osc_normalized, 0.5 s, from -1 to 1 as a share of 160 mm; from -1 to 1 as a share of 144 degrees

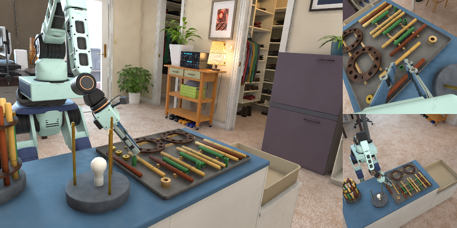R 534 115 778, 29 53 -80, 88 -48 0, 30. Base. Camera 1232 -363 1131, -71 66 -25, 67 74 7

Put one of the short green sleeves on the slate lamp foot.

[-0.009, 0.002, -0.210, -0.002, 0.003, 0.000, 0.56, 0.000, 0.000, 0.000]
